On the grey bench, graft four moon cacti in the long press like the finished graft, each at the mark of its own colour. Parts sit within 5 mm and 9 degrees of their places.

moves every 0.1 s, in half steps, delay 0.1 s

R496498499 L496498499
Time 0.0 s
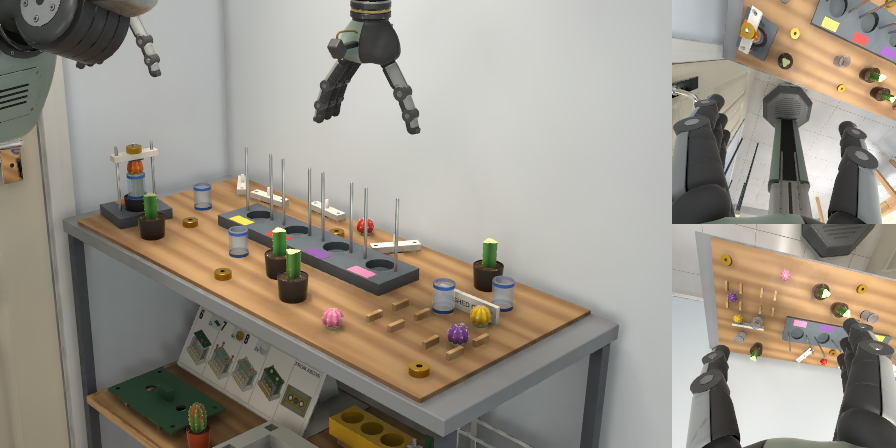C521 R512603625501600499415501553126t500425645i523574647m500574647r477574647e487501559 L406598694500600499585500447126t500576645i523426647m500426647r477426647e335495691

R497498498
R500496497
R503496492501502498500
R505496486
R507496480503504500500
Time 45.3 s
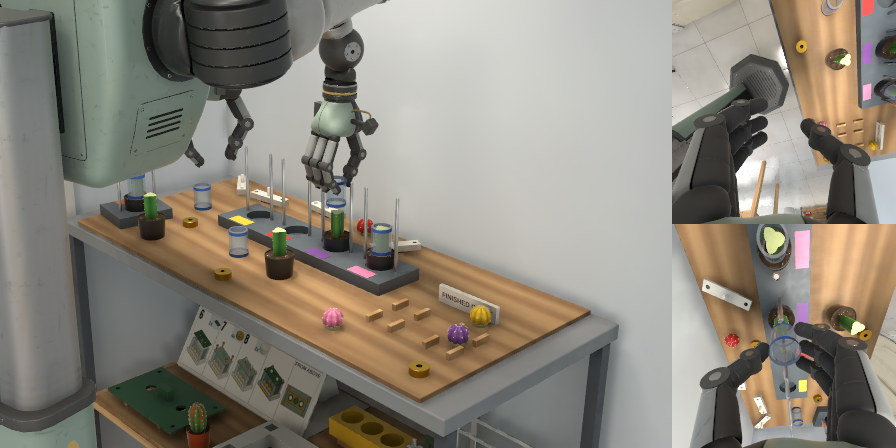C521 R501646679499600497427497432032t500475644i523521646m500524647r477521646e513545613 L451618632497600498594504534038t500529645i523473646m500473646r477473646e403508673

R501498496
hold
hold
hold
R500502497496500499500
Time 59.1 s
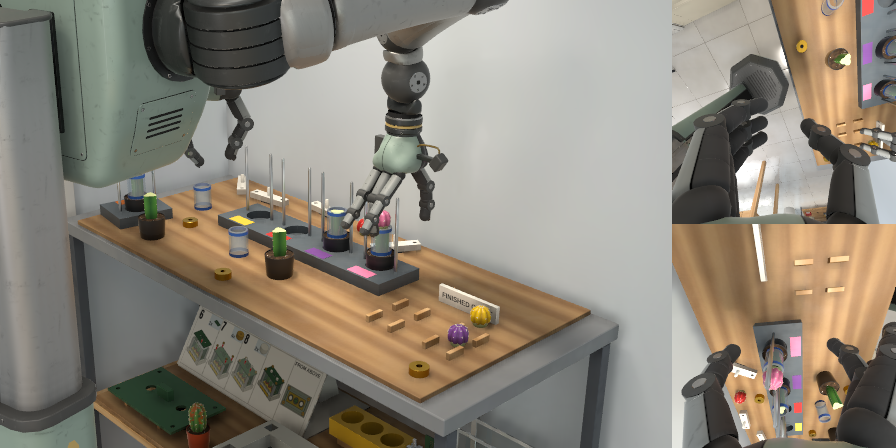C521 R528652641500600496427497432100t500440645i523603629m500557647r477600631e545544581 L451618632497600498594504534038t500529645i523473646m500473646r477473646e403508673

R537518408500500500500t500507500m500489500e536506422
R537518408t500508500m500488500e532506421
R537520405502500501500t500509500m500488500e528512413
R537520408t500509500m500488500e524526408
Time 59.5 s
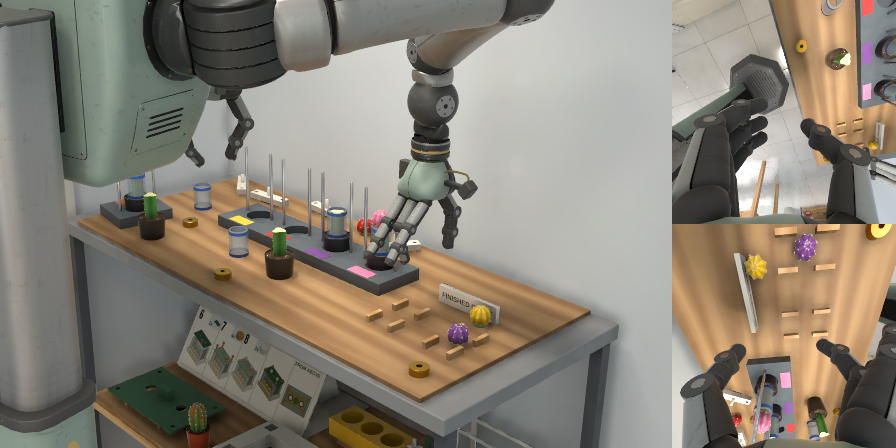C521 R536656621500600496427497432080t500446645i523603629m500544647r477600631e554544563 L451618632497600498594504535038t500529645i523473646m500473646r477473646e404508673

R536524412t500509500m500495500e520536407
R533528417t500509500m500495500e513542412
R525532431t500509500
R516534459t500509500m500497500
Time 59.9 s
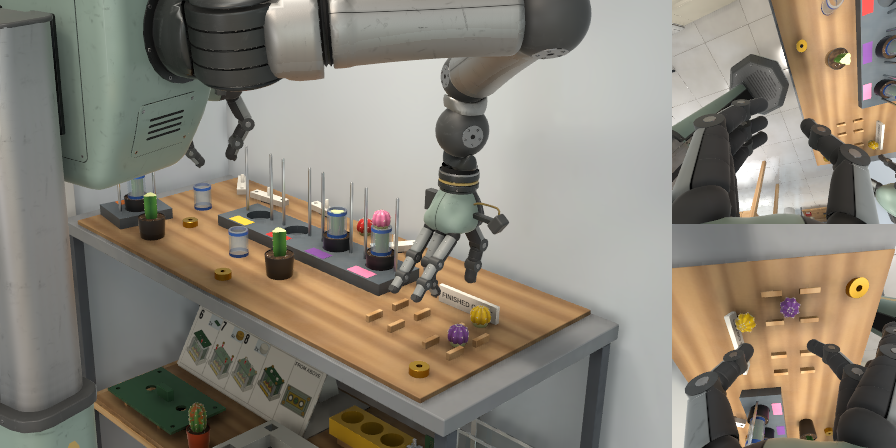C521 R544661602499600497427497432061t500456645i523603629m500534647r477600631e558551542 L451618632497600498594504534038t500529645i523473646m500473646r477473646e403508673

R506532482t500500499
R500522493t500503499i500498502m500493499r500501499
R498512499t500501500i500500501m500499500r500502498
Rt500505500
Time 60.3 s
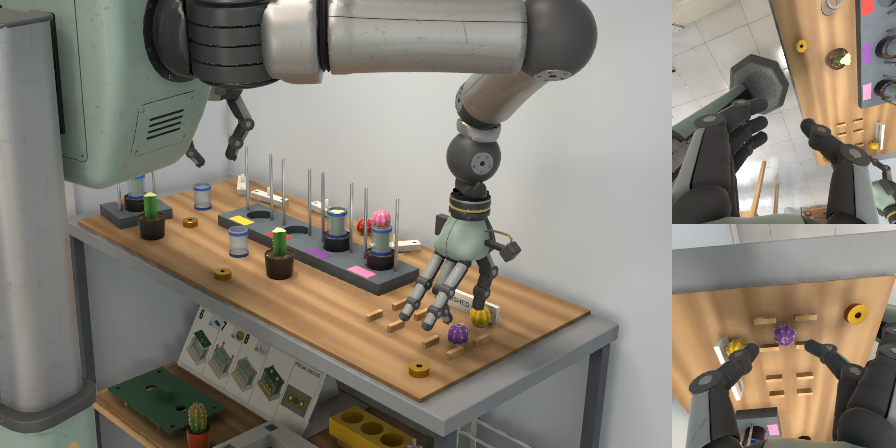C521 R547668596499600497427497432052t500461645i523603629m500531647r477600631e558555538 L451618632497600498594504535038t500529645i523473646m500473646r477473646e403508673

Rt500505500r500503497
Rt500502500m500497499r500503498
Rt500502500i500501499m500501500r500504496
Rr500503497
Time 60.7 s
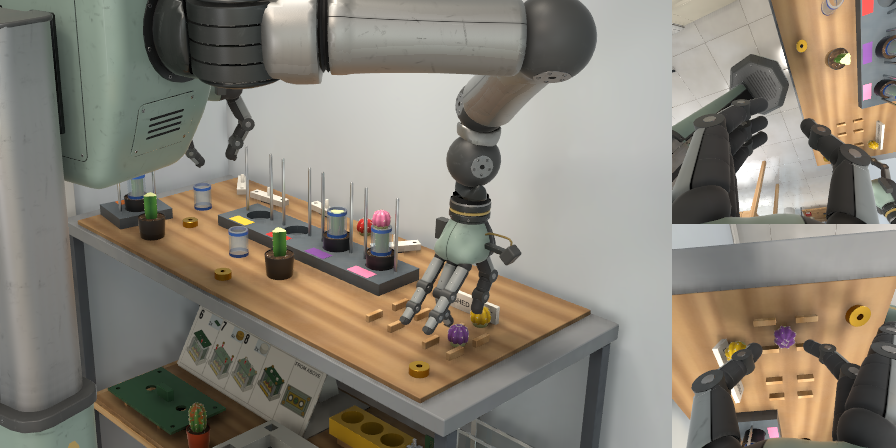C521 R547669596499600497427497432047t500465645i523601630m500530646r477600632e558555538 L451618632497600498594504535038t500529645i523473646m500473646r477473646e403508673

R496498502
R496496502t500501500i500502498
R496496502
hold
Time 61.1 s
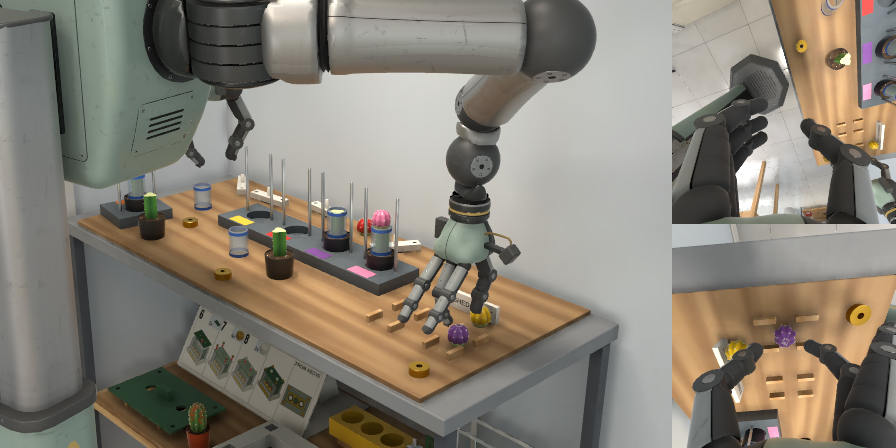C521 R547669596499600497427497432047t500466645i523601631m500531647r477603629e558555538 L451618632497600498594504534038t500529645i523473646m500473646r477473646e403508673

hold
hold
R496516499
R494532498
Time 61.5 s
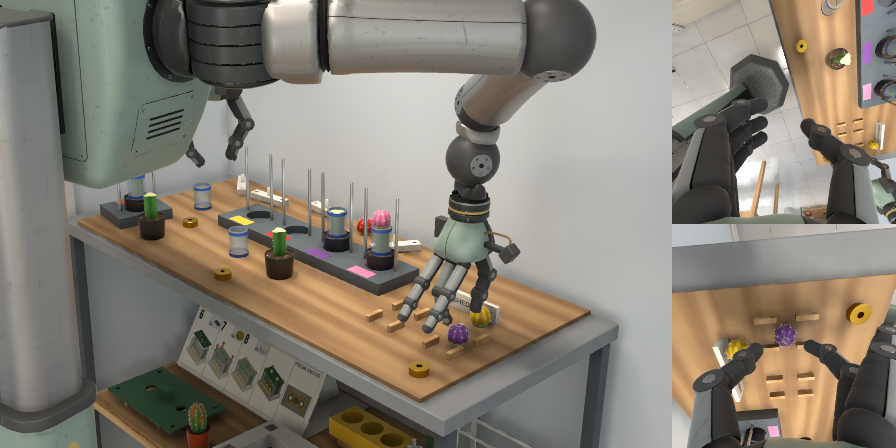C521 R547669596499600497427497432047t500466645i523601631m500531647r477603629e558555538 L451618632497600498594504535038t500529645i523473646m500473646r477473646e403508673

R494538498
R496534499
R497520500500500500500
hold
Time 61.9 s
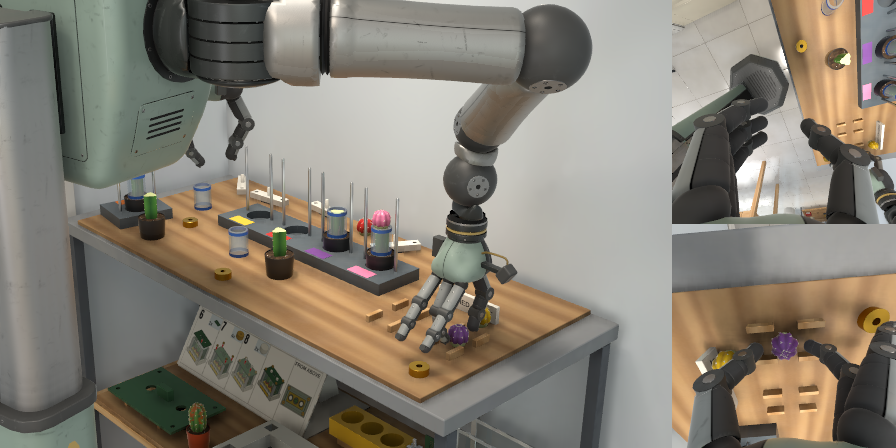C521 R546677596499600496427497432047t500466645i523601631m500531647r477603629e558559541 L452618632497600498594504535038t500529645i523473646m500473646r477473646e403508673

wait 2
Rt500503500i500502498m500497500
Rt500507500m500493500
Rt500510500m500490500
R498498499t500502500i500502498m500499500
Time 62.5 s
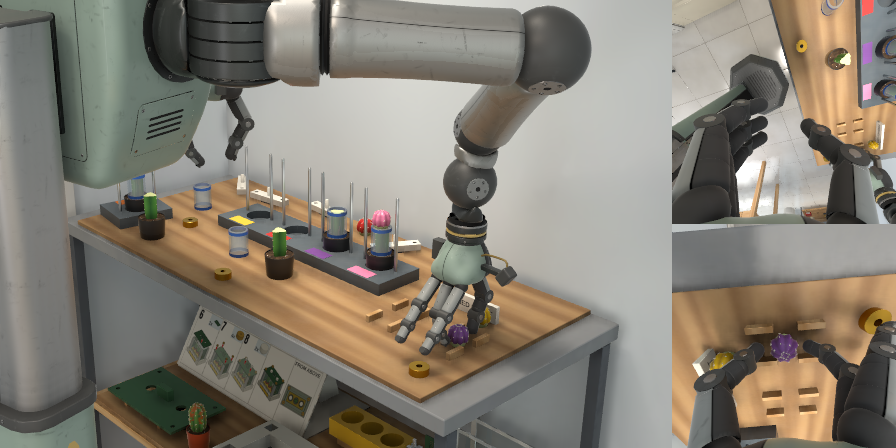C521 R546677596498600496427496432043t500468645i523601631m500529647r477603629e558559541 L451618632497600498594504534038t500529645i523473646m500473646r477473646e403508673

Rt500505499i500500499m500494498r500497503
Rt500501500i500502498m500498500r500500501
Rt500505500i500503497m500496500
Rt500501500m500500501
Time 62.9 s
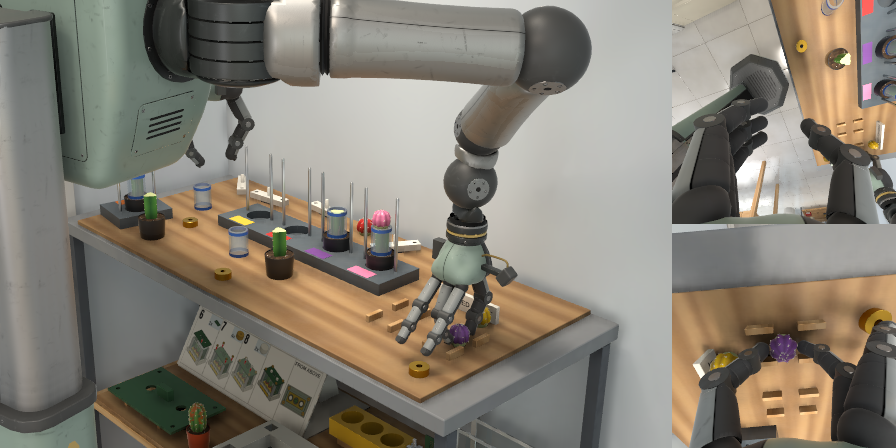C521 R546677596498600497427497432031t500474645i523598633m500523646r477602630e558559541 L451618632497600498594504535038t500529645i523473646m500473646r477473646e403508673

Rt500503499i500502498m500495498r500499501
Ri500499501m500494498r500496503
Rt500504499i500498502m500493498r500495504
Rt500505499i500498502r500495504
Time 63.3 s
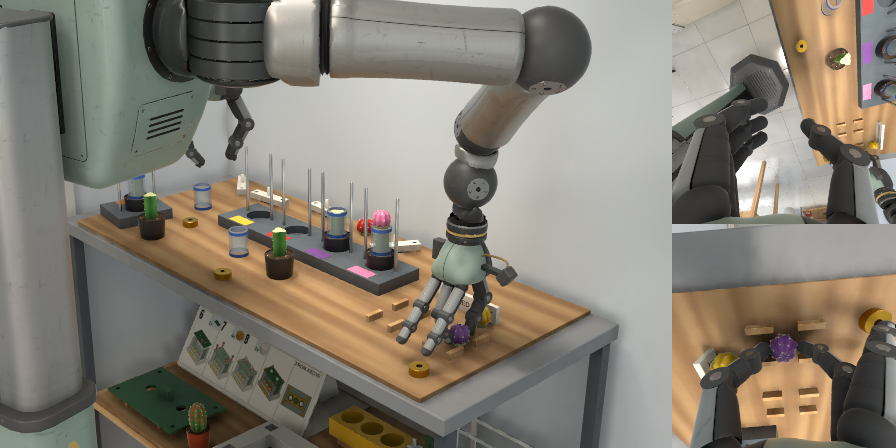C521 R546677596498600496427496432030t500475645i523597634m500522646r477600632e558559541 L451618632497600498594504534038t500529645i523473646m500473646r477473646e403508673

Ri500498502r500494505
Rr500494504
Rt500504499i500498501r500497502
R494484505
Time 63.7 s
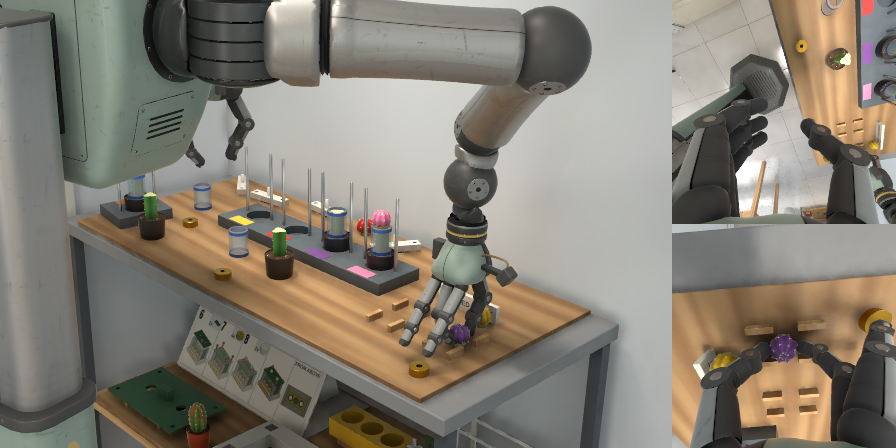C521 R546677596498600496427497432029t500475645i523595636m500522646r477593637e558559541 L451618632497600498594504534038t500529645i523473646m500473646r477473646e403508673

R486458512i500498501r500498501
R467440533i500496503r500497502
R443438562i500495503r500497502e496472562
R423440585e490472590
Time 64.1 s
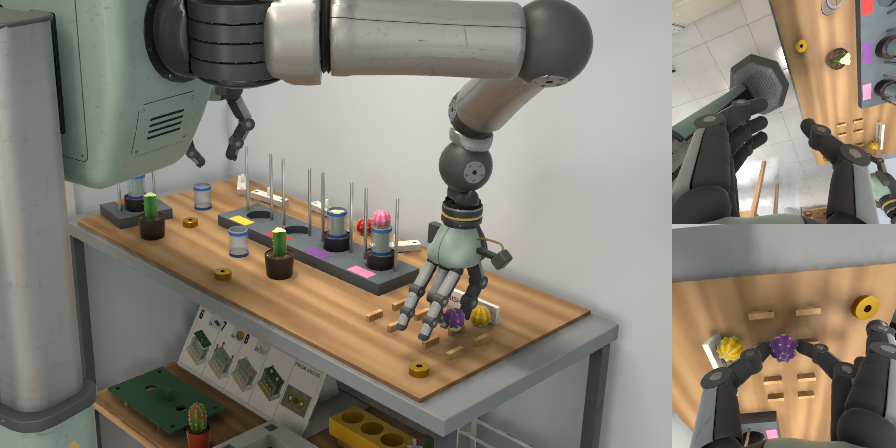C521 R543670599499600497427497432029t500475645i523592637m500522646r477590639e558556542 L452618632497600498594504535038t500529645i523473646m500473646r477473646e403508673

R415446593e481480601
R415454593497500500500i500498501r500499500e472488607
R415454593e462486609
R416454592499500502500r500498501e457482603
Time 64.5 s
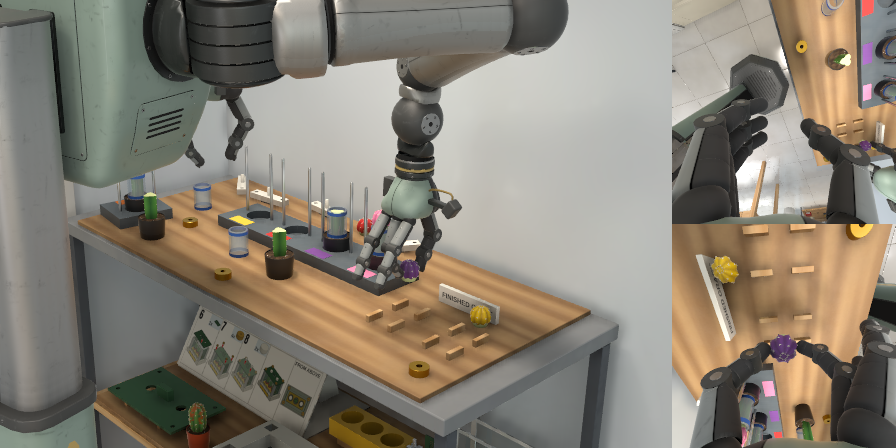C521 R526659619499600496427497432029t500475645i523588640m500522646r477588640e554552563 L451619632497600498594504535038t500529645i523473646m500473646r477473646e403508673

R416454592e450484600
R414456591e436470602
R413454595e428462599
R419456597500500500500e419470594
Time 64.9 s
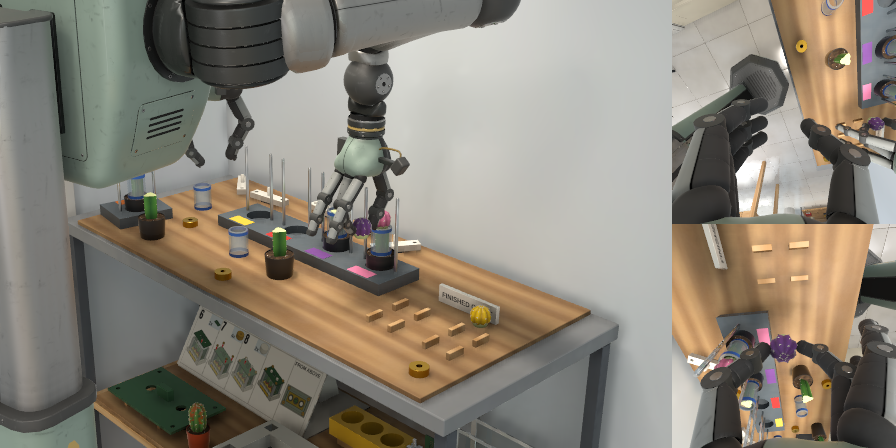C521 R508649640498600496427496432029t500475645i523587641m500522646r477586641e543546585 L452618632497600498594504534038t500529645i523473646m500473646r477473646e403508673

R426460602e414480588
R450476603499500502500e407482580
R488496609e406496572
R522520597e423520555
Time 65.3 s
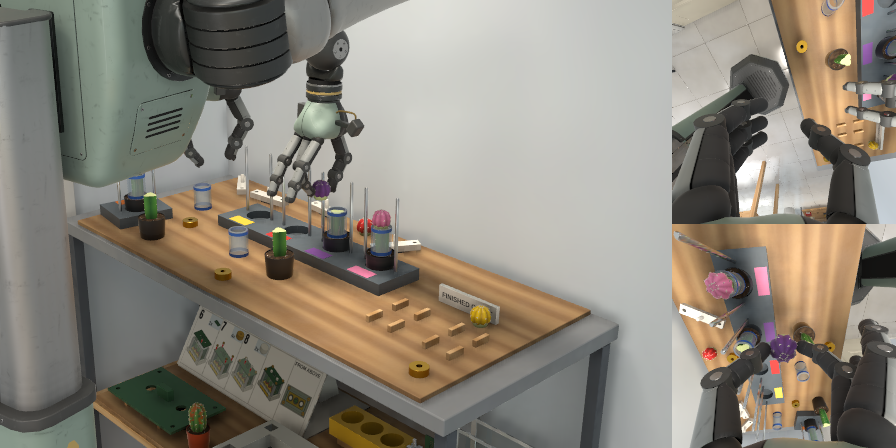C521 R494642662498600495427495432029t500475645i523587641m500522646r477586641e524540604 L451618632497600498594504534038t500529645i523473646m500473646r477473646e404508673

R543538570503500500500e448546539
R543542540e469548524
R524536511e484538511
R507522498e495522504
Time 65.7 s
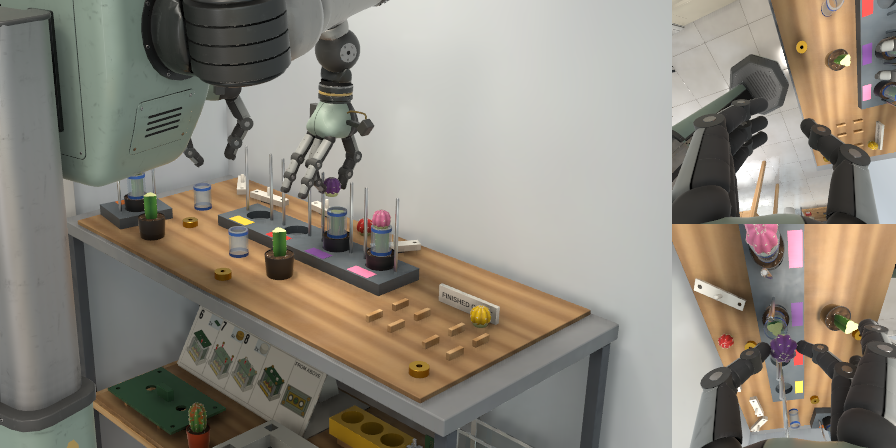C521 R500648679498600495427495432029t500475645i523587641m500522646r477586641e511547614 L451618632497600498594504535038t500529645i523473646m500473646r477473646e404508673

hold
hold
hold
hold
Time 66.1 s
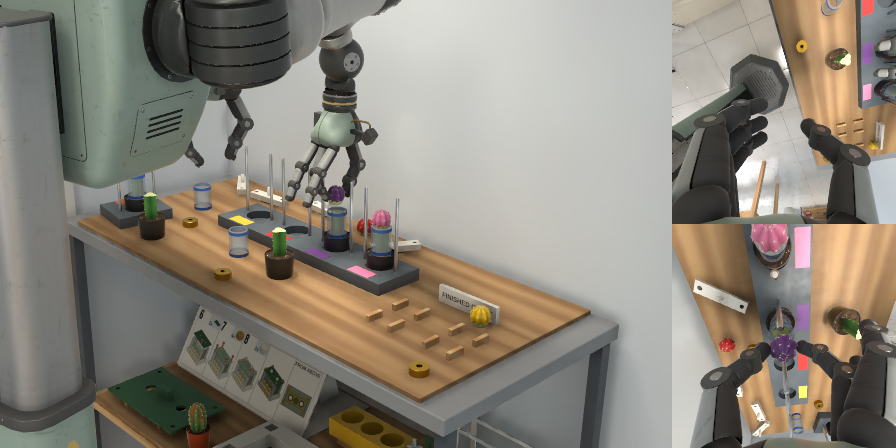C521 R501651679498600495427495432029t500475645i523587641m500522646r477586641e511549614 L451618632497600498594504534038t500529645i523473646m500473646r477473646e403508673

hold
hold
R502500494
R503500492
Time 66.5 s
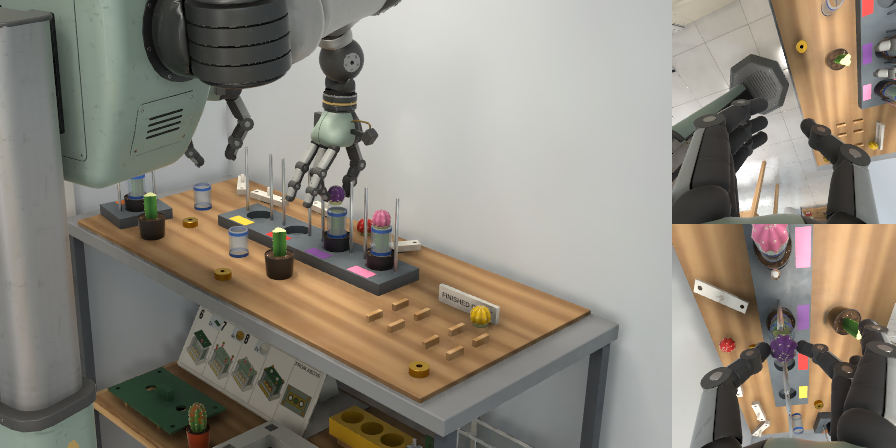C521 R501651679498600495427495432029t500475645i523587641m500522646r477586641e511549614 L451618632497600498594504535038t500529645i523473646m500473646r477473646e403508673

hold
hold
R500504497
R500512497
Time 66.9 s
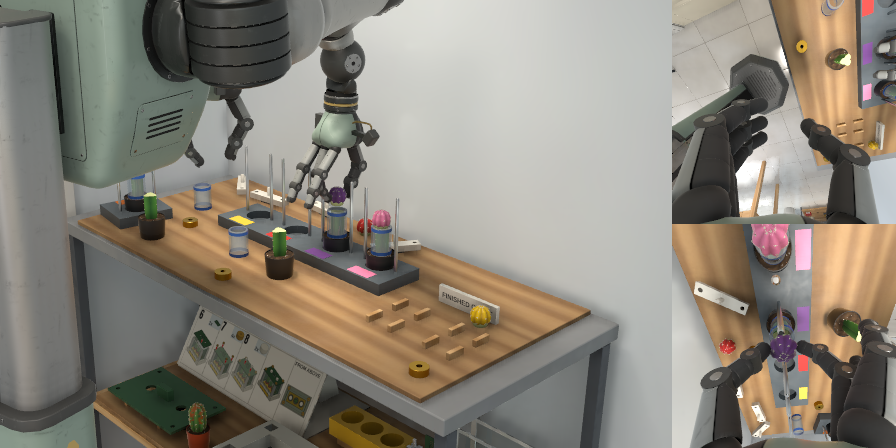C521 R501651679498600495427495432029t500475645i523587641m500522646r477586641e512549614 L451618632497600498594504534038t500529645i523473646m500473646r477473646e403508673

R498516499
R498514499
hold
hold
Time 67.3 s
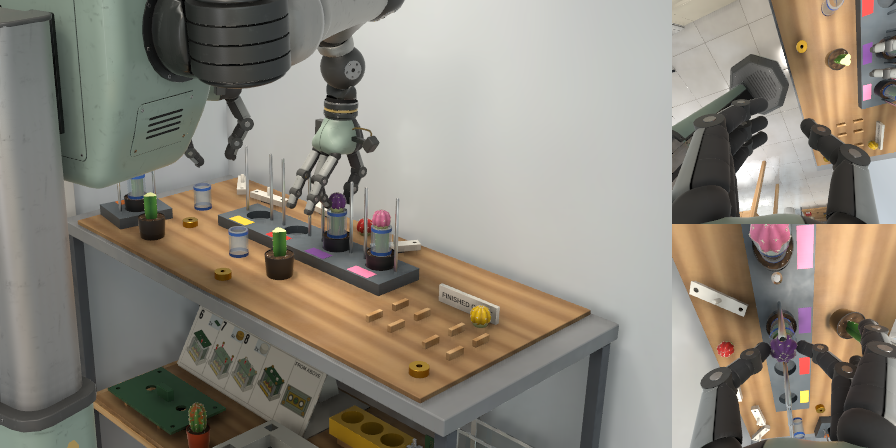C521 R501655679498600495427495432029t500475645i523587641m500522646r477586641e511552614 L451618632497600498594504535038t500529645i523473646m500473646r477473646e403508673

hold
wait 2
Rt500497502i500498501m500502502r500498501
Rt500478506i500494503m500515504r500495503
Rt500462504i500490505m500537504r500491505
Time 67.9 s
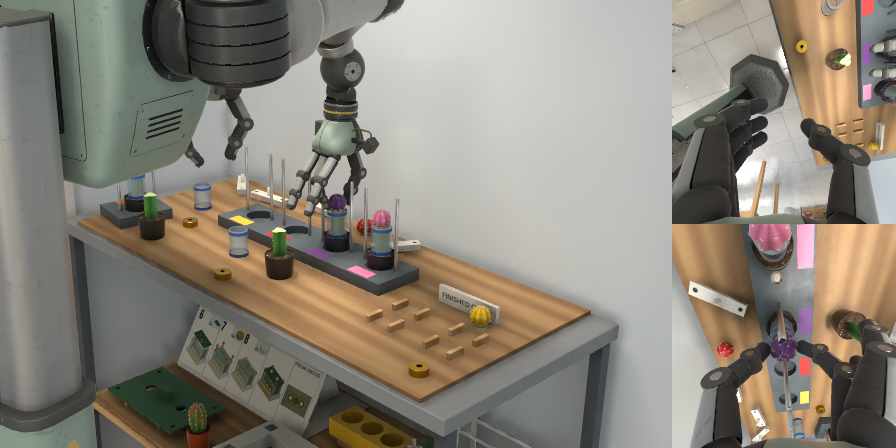C521 R501655679498600495427495432030t500475645i523586641m500522647r477586641e511552614 L451618632497600498594504534038t500529645i523473646m500473646r477473646e403508673

Rt500456499i500490505m500538502r500490505
Rt500466495m500531497r500492503
Rt500482495m500520495
Rt500490497i500498501m500513496
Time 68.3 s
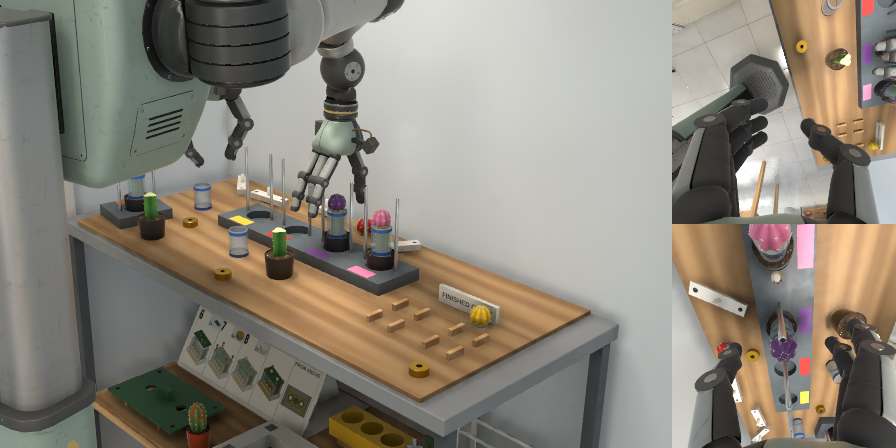C521 R501655679498600495427495432109t500434648i523576646m500561650r477576646e511552614 L451618632497600498594504534038t500529645i523473646m500473646r477473646e403508673

hold
R500494497t500499499i500497500m500500499r500499500 L496500502
R500472497t500505499i500494500m500494500r500495500 L486508525500496500500
R498444496t500508499i500492500m500491500r500492500 L471520551500494500500
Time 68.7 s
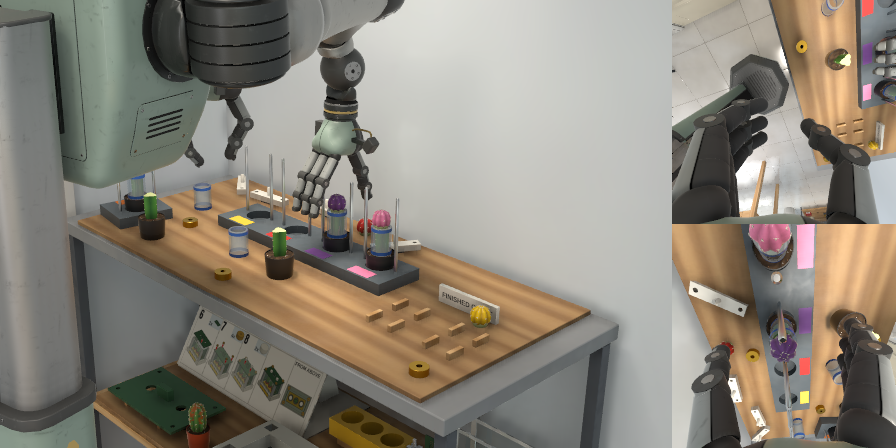C521 R501654679498600495427495432126t500425646i523574647m500572647r477573647e511552614 L451619632497600498594504534038t500529645i523473646m500473646r477473646e403508673

R498416493501500498500t500509499i500491500m500490500r500490500 L457530580498490499500e432524537
R497402490502500497500t500510500i500490500m500490500r500490500 L446538602501486498500e415530539
R496418485502500497500t500508500i500489500m500490500r500490500 L442540609501482498500e411536535
R496446482t500507500i500489500m500489500r500489500 L441542611500480500500e408554536
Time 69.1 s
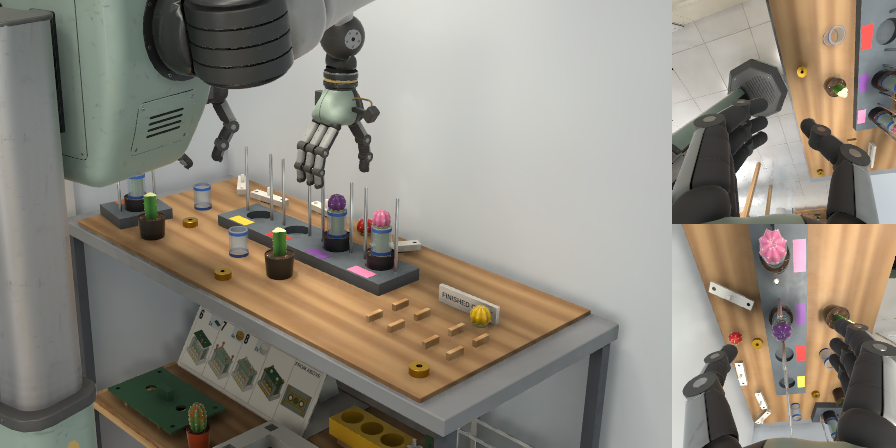C521 R501638678499600497427497432107t500436645i523562647m500560647r477562647e514541611 L443625649497600497591504541038t500529645i523473646m500473646r477473646e389513680

R500472487t500506500i500489500m500489500r500489500 L442542609502478501500e405572536
Rt500506500i500489500m500489500r500489500 L442542609502478501500e410578527
Rt500507500i500489500m500489500r500489500 L443542612502478501500
Rt500508500i500489500m500489500r500489500 L444542611503480500500e432556507
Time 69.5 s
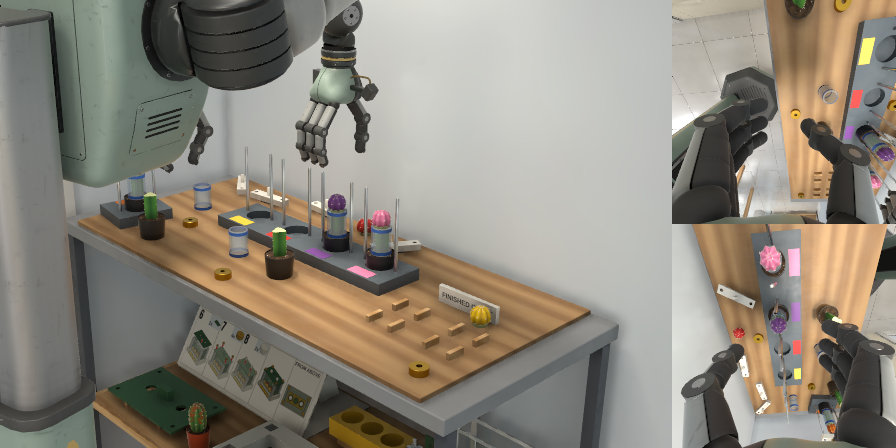C521 R501631676500600497427498432086t500443646i523549647m500547647r477549647e516536609 L430635673498600496583504555038t500529645i523473646m500473646r477473646e368527687

Rt500509500i500489500m500489500r500489500 L445546606503482500500e446554505
Rt500510500i500489500m500495500r500489500 L447550600502484501500e465548503
Rt500510500i500495500m500495500r500495500 L459556581502490501500e484550505
R501500496t500510500i500496500m500496500r500496500 L472558557e495548506
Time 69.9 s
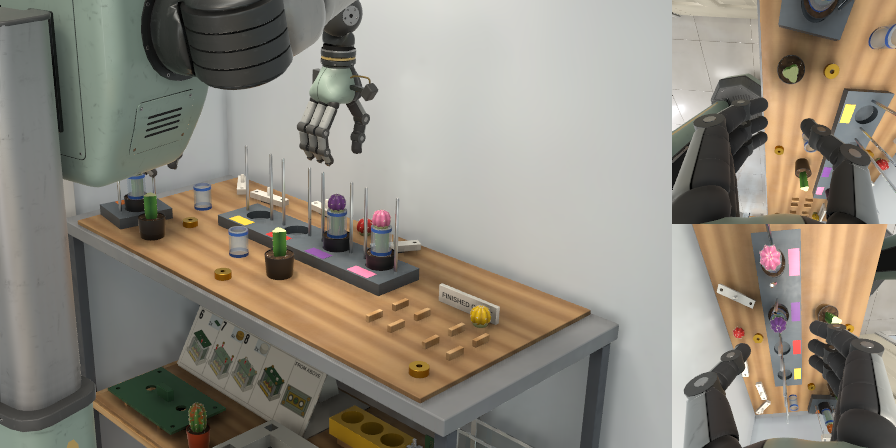C521 R501631677500600497427498432066t500452646i523536647m500535647r477536647e516536609 L418646697498600496575504566038t500529645i523473646m500473646r477473646e355538688

Rt500509499 L488544529e501532506
Rt500502499m500499499 L498528506e509516504
Rt500503499i500497499m500497499r500496499 L501512496
Ri500499500m500499500r500499500
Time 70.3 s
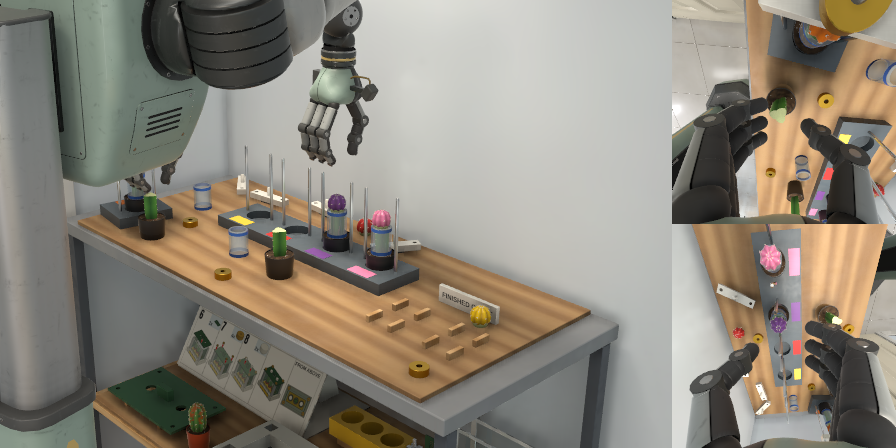C521 R501631677500600497427498432053t500462645i523532647m500532647r477533647e517536609 L414656706498600496574504568038t500529645i523473646m500473646r477473646e355545689

Rt500505500 L501498496501498498500
Rt500501500
Rt500504500i500498500m500498500r500498500 L500498497500500500500
Rt500501500i500500499m500501500r500500499
